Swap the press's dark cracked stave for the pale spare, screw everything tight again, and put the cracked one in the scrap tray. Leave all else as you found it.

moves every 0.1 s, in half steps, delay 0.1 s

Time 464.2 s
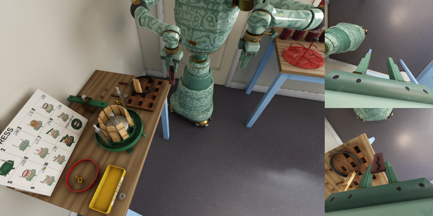C553 R510660439499600500589501454032e462598493 L588634414500600500486500401045e656593433

R617500549500512498500 L500500502
R615498548500512498500
R607498546500512500500
R599500541500510500500
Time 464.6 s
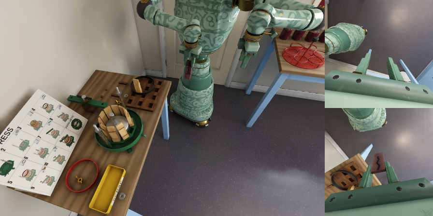C553 R535660449499600500584500446032e473595487 L588634414500600500486500401045e656593433

R576500532500508498500e545500483
R549498522500506498500
R523498512
hold
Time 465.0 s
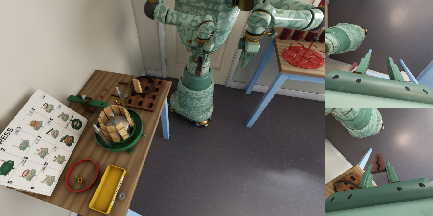C553 R547660454500600500582500443032e481594484 L588634415500600500486500401045e656593433

R502500500
R500500500
hold
B501502498
B503506495
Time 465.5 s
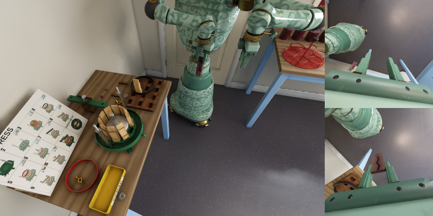C553 R547660454500600500582500443032e481595484 L588634414500600500486500401045e656593432

B505510491
B508514487
B510517483
B512521480
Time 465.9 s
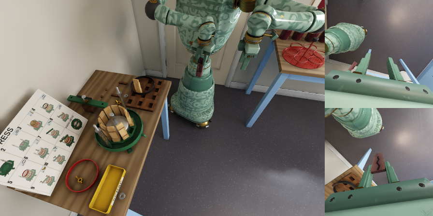C553 R547660450500600500580500440032e482595481 L586634409500600500483500402045e655593423

B514525476
B516529473
B518532470
B520535466
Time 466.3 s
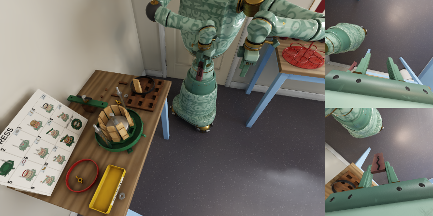C553 R546660439500600500575500434032e484595475 L582634395500600500475500403045e652593403

B522538463
B524541461
B526543458
B528546455
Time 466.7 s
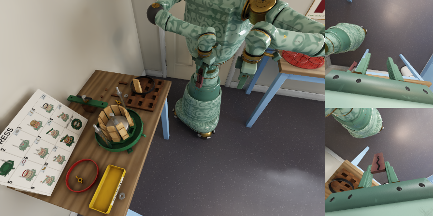C553 R543660423500600500567500426032e485595465 L574634375500600500464500407045e644593374

B529548453
B530550452
B531552450
B532554448
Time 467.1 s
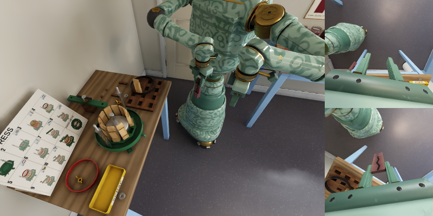C553 R536660404500600500556500417032e485595454 L561634352500600500451500413045e629593340

B533555447
B534556446
B534557445
B535557445
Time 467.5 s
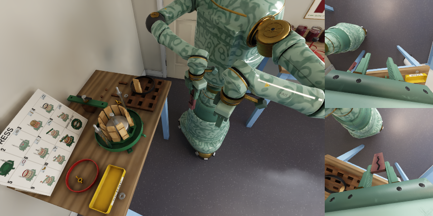C553 R526660383500600500541500409032e484595440 L541634328500600500437500422045e606593304

B535557445
B535557444
B535557444
B534556446
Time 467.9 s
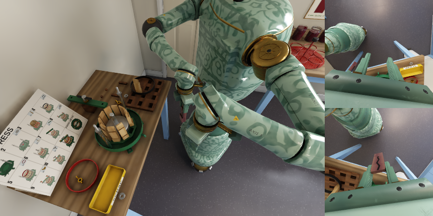C553 R512660364500600500525500403032e480595427 L517634307500600500425500434045e578593273

B533556446
B533555447
B532553448
B531552450
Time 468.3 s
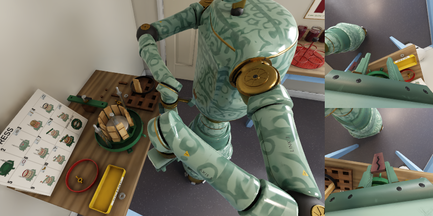C553 R495660347500600500509500400032e474595416 L492634290500600500415500447045e546593247

B530550452
B529548454
B527545456
B525543459
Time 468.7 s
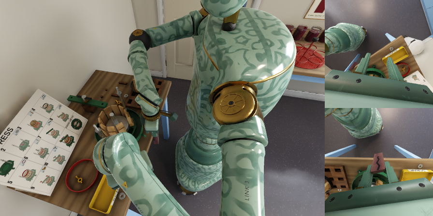C553 R478660335500600500495500400032e468595407 L466634280500600500408500460045e514593229

B523540462
B522537464
B520534467
B518532470
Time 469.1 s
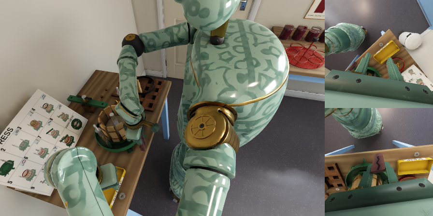C553 R464660328500600500483500401032e462595400 L446634274500600500404500471045e488593219

B516528474
B514524477
B511520480
B509517483
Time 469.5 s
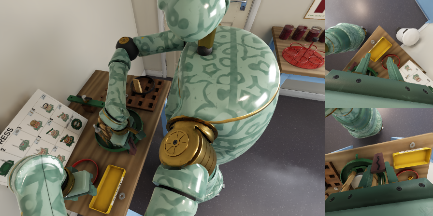C553 R454660324500600500476500403032e458595396 L431634271500600500402500478045e471593213

B507513488
B505509492
B503505495
hold
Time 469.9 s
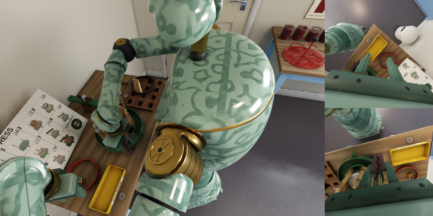C553 R449660322500600500472500404032e456595395 L425634271500600500402500481045e464593212

hold
hold
hold
hold
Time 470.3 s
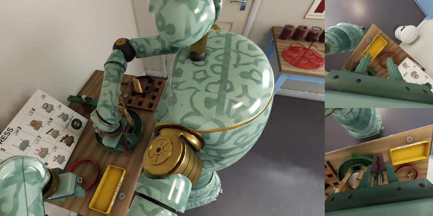C553 R449660323500600500472500404032e456595395 L425634271500600500402500482045e464593212

R504514502
R506532504500498500500
R508552505
R510564505500498500500
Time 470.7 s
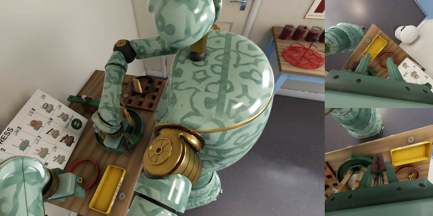C553 R450665323500600500473500404032e456599395 L425634271500600500402500482045e464593212

R508564505
R506556504
R504544502
R502532500
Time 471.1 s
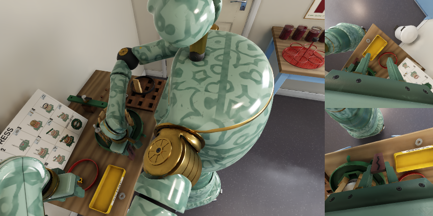C553 R451678324500600500474500404032e458607395 L425634271500600500402500482045e464593212

R500518500
R500510500500500500526
hold
hold
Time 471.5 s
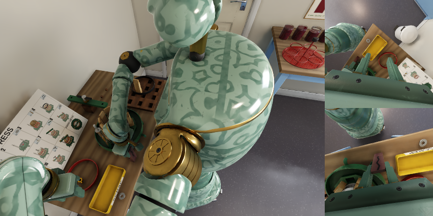C553 R451682324500600500474500403055e458609394 L425634271500600500402500482045e464593212

hold
hold
hold
R502478500
R502454500
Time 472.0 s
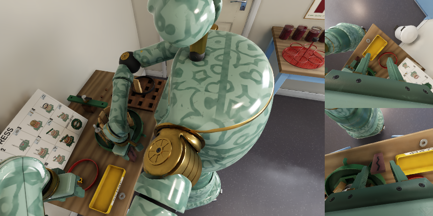C553 R451681324500600500474500404058e458608394 L425634271500600500402500482045e464593212

R502436500e491464507
R500432502500498500472
R501452514500488500500
R504474532500474498500
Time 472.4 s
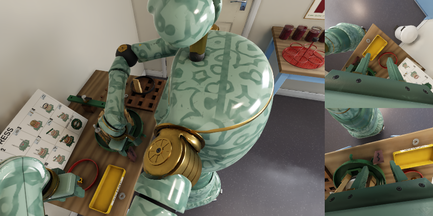C553 R451668325500600500477500403058e456600397 L425634271500600500402500482045e464593212

R506482557500454498500
R507478575500438500500
R508474587500428500500
R509472593502422500500e521504594
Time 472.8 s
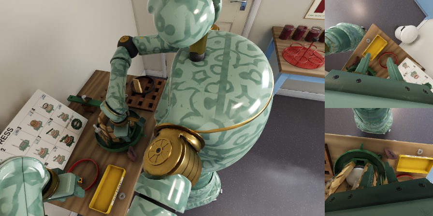C553 R452663340500600499520499402030e458599413 L425634271500600500402500482045e464593212

R509472595502420500500
R509472595502420500500
R509472595502422498500
R509472595502422498500e546504586
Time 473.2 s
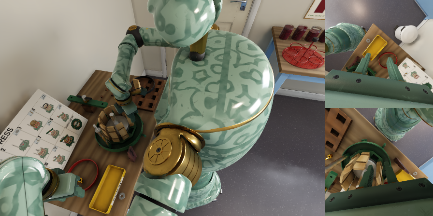C553 R454657361500600499572500431030e465599433 L425634271500600500402500482045e464593212

R509474595502420500500e552510582
R509476595502420500500e558510578
R503484594502420500500
R499496596502420500500
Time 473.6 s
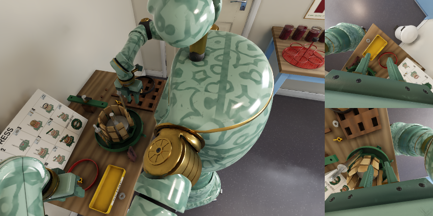C553 R455652381500600499599500483030e478602451 L425634271500600500402500482045e464593212

R495510596502420500500
R491518596502422500500
R487522595502422500500e571538537
R485524595504420500500e568536531
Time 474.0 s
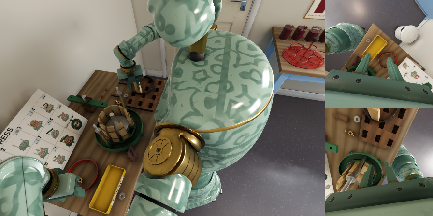C553 R453655402500600499591500542030e494609462 L425634271500600500402500482045e464593212

R487524595502420500500e564530525
R487522593502422500500
R487522591502424500500
R488520581502430500500
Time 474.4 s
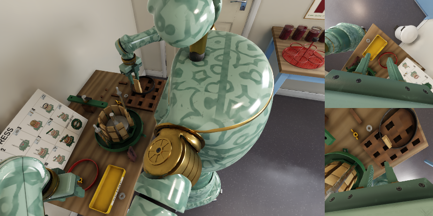C553 R450660422500600500553500585030e507614466 L425634271500600500402500482045e464593212

R491514564502446500500
R495508540502464500500
R497504520500482502500
hold
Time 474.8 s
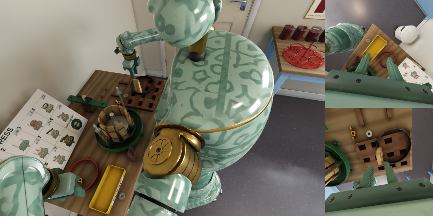C553 R449663432500600500526500597030e512616468 L425634271500600500402500482045e464593212

hold
hold
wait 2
R500500498
hold
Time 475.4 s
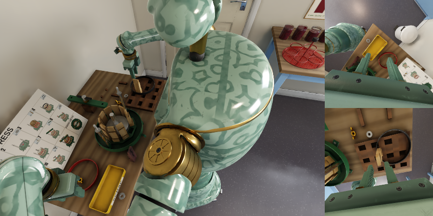C553 R449663432500600500526500597030e512616468 L425634271500600500402500482045e464593212

hold
hold
R498514500
R496530500
R496544500
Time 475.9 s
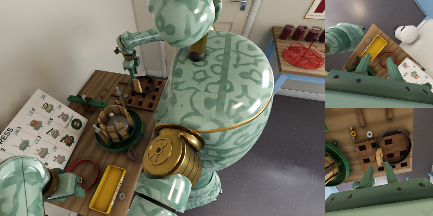C553 R448665432500600500526500597030e512618467 L425634271500600500402500482045e464593212

R498546500
R500534500
R500518500502500500470
R500506500
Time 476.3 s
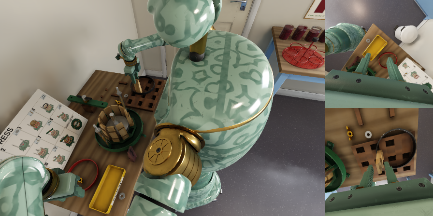C553 R448673432500600500526500597030e513621465 L425634271500600500402500482045e464593212

hold
R502502500
hold
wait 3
R502488500
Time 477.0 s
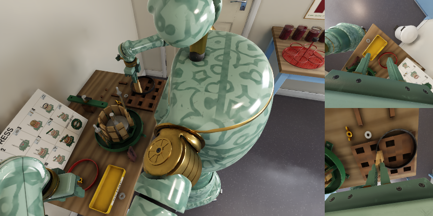C553 R448674432500600500526500597009e513622465 L425634271500600500402500482045e464593212

R502472500
R500458500
R502454496500502498500
R507468482498512498500
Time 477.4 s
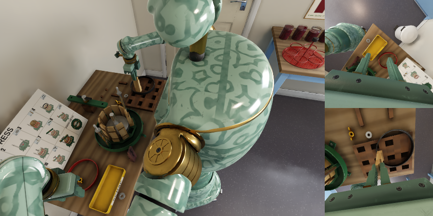C553 R448666432500600501526499596009e511617467 L425634271500600500402500482045e464593212

R513482463500522500500
R523484433500538502500
R531478408500554502500
R536476392498564500500
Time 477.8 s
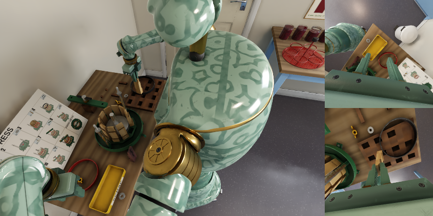C553 R452662418499600501552500585009e507615466 L425634271500600500402500482045e464593212

R536476386498568498500
R535476384498568498500e422484464
R531476382498568500500e413480452
R521478381498568500500e402474437
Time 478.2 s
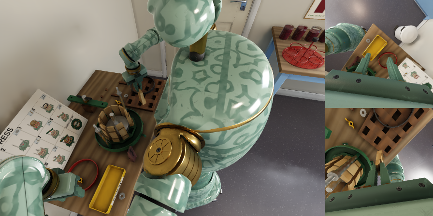C553 R460657393500600501587500549009e491611459 L425634271500600500402500482045e464593212

R511482378500568500500e396468420
R501486378500568500500e401464407
R491486379498568500500e413464399
R475492396498560500500e433474405
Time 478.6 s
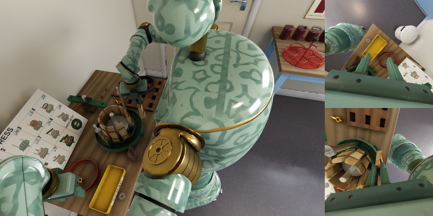C553 R460654367500600502600500500009e469603439 L425634271500600500402500482045e464593212

R460500421498548500500e455486425
R443514456498532500500e479508454
R435528487498518502500
R448532502
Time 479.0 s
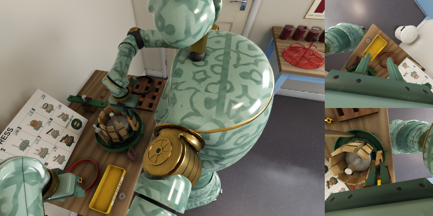C553 R449657357501600501597499474009e464604428 L425634271500600500402500482045e464593212

R468528506
R484516503
hold
R500500500
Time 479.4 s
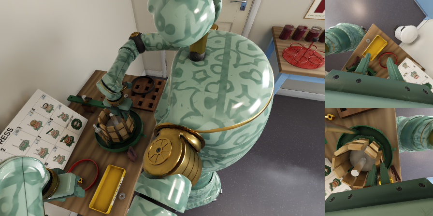C553 R445661358500600501597500474009e464607428 L425634271500600500402500482045e464593212

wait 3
R500500500
R498502500
R498504500500502500500
R500508500
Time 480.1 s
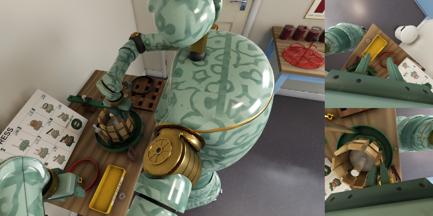C553 R445661358500600501596500474009e464608427 L425634271500600500402500482045e464593212

R502510500
R502510500
R500510500
R500512500
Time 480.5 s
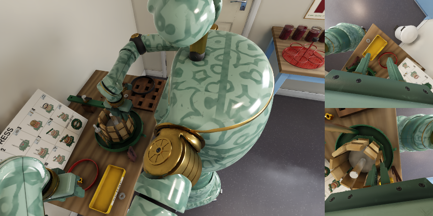C553 R445664358501600501596500473009e465609427 L425634271500600500402500482045e464593212

R500510500
R500510500
R500510500500500500519
hold
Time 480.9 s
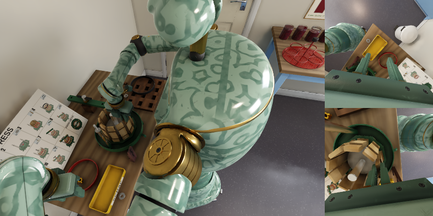C553 R445666358501600501596500473010e465611427 L425634271500600500402500482045e464593212

hold
hold
hold
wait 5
R500486502 L497504516498492500505
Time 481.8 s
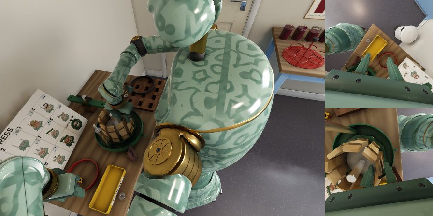C553 R445667358501600501596500473028e465611427 L425634271500600500402500482045e464593212

R500470502 L491508535496482500500
R500460500 L484516561494468498500
R502458502500500500503e496476504 L478522581490456495500
R509472515500498500500e505488518 L475526594488448495500
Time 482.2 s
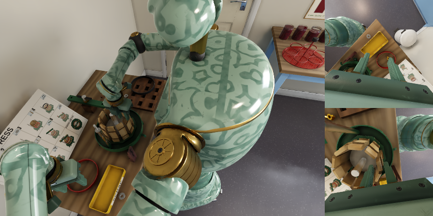C553 R445659358500600501596500473029e464606428 L421637283503600496408501460050e450599222

R517492535500496500500 L474526602490444495500
R530502560500492500500 L476526605490444493500
R542502581500490500500 L476526605490444493500
R549502594500490500500 L476526607493444491500
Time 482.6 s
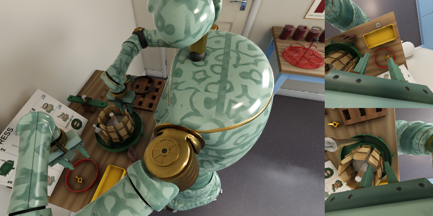C553 R450658370500600501598500478031e470606440 L416643305511599490432500426050e433600244

R553504598500488498500e576510590 L476526607495444492500e457510599
R553506600500488498500 L476528605497444492500
R549510602500488500500 L476528607497444490500
R541520601500488500500 L474526608499444490500
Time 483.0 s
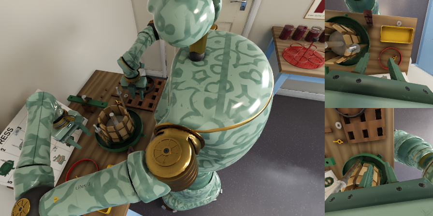C553 R461659392499600500599500487031e490607459 L410649328523597492468499405050e425601266

R533532601502488498500 L474526608501444490500
R525542598502488498500 L474526602501446490500e499520594
R519548598502488500500 L477526595503450490500
R519550600500488500500 L483520573502462494500
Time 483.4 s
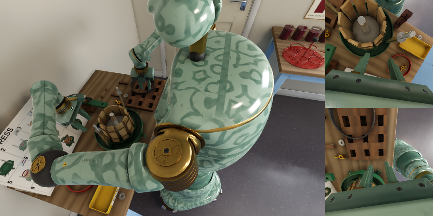C553 R467668414500600500600500496031e513609470 L405655351532595501507499400050e424604288

R519548600500488500500 L489512547502474496500
R517548597502488500500 L494506524504486498500
R515550595502488502500
R515548593500488502500
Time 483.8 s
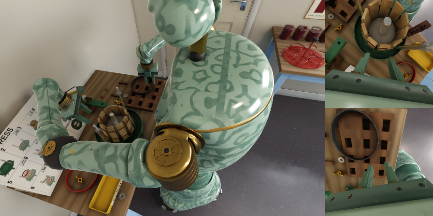C553 R470680435500600500600500505031e530607473 L403657357534594506519500402050e425605294

R516542587500490500500
R513532567502492500500 L500498500
R507520541502494500500
R505510520
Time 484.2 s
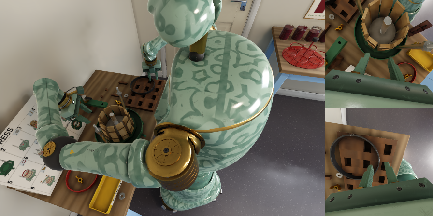C553 R473687450500600500599500511031e536605474 L403657358533594507519500402050e425605293

hold
hold
R500498498
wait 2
R500498498
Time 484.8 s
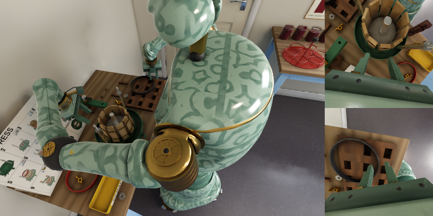C553 R473688451500600500599500511031e536604474 L403657357533594507519500402050e425605293

hold
R500500498
R500500498
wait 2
R500516502
R500536506498500502500
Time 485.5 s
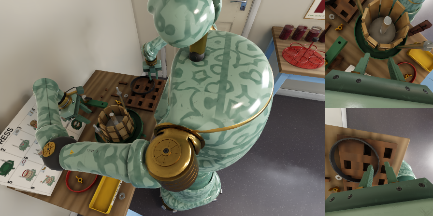C553 R473689451500600500599500511031e536605474 L403657357533594507519500402050e425605293

R499550508
R500554506
R500540502
R500520500502500500469
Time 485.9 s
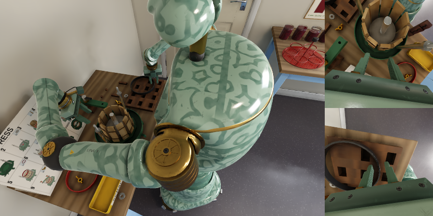C553 R473700452500600499599500511031e534610473 L403657357533594507519500402050e425605293

R502508500
hold
hold
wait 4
R502500502
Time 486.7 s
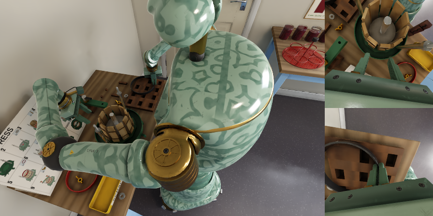C553 R473701452500600500599500511004e534610473 L403657357533594507519500402050e425605293

hold
hold
hold
R500488500
R500472500
